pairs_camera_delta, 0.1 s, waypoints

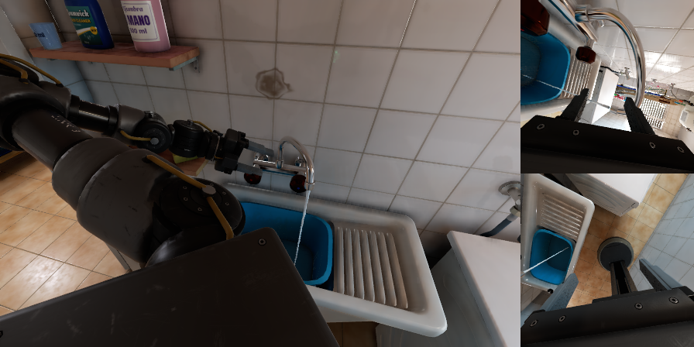R 295 95 178, 0 77 63, 38 59 -72, 110. L 9 -30 613, 91 26 31, 41 -67 -62, 63. Camera 1493, 0 -77 -63

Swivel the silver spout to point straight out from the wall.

R: position x=+0 y=+0 z=+0 | L: position x=+73 y=-30 z=-42 rotation rx=-1.9 ry=+6.7 rz=-11.3 grip=-2
